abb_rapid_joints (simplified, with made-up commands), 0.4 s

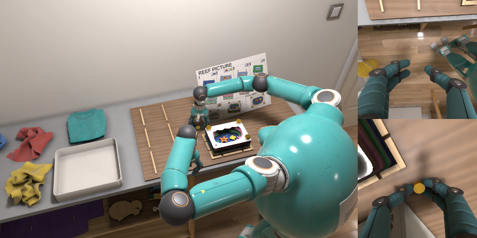R joints 87 27 -70 68 79 -85 20, 542 -24 32, 1 2 -100, 79 61 2, 16, tips 0 -15 145, 12 18 146, -12 18 146. L joints 94 103 -75 139 -75 82 -69, 301 305 184, 0 -1 -100, -59 -81 0, 28, tips 0 23 146, 12 -23 147, -12 -22 147. Torso joints 469. Base. Camera -181 785 1174, 52 -48 -71, -70 -71 -4
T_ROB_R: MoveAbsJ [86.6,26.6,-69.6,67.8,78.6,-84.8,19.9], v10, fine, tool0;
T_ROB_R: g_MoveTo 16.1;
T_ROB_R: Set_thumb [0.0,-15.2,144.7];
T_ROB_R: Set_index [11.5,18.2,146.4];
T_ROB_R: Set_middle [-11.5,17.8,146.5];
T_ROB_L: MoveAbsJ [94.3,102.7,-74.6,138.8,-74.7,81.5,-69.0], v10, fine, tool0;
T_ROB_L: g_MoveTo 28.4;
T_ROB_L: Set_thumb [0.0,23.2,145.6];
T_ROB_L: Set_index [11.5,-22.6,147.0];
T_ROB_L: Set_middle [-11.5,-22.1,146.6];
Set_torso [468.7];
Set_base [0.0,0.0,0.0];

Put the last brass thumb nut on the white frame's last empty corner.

T_ROB_R: MoveAbsJ [90.0,26.4,-68.3,70.8,80.6,-88.4,23.1], v150, fine, tool0;
T_ROB_R: g_MoveTo 1.2;
T_ROB_R: Set_thumb [0.0,-2.6,140.0];
T_ROB_R: Set_index [11.5,8.2,143.4];
T_ROB_R: Set_middle [-11.5,8.3,143.5];
T_ROB_L: MoveAbsJ [94.3,102.8,-74.6,138.8,-74.7,81.5,-69.1], v10, fine, tool0;
T_ROB_L: g_MoveTo 28.2;
T_ROB_L: Set_thumb [0.0,23.3,145.6];
T_ROB_L: Set_index [11.5,-22.7,147.0];
T_ROB_L: Set_middle [-11.5,-22.5,146.6];
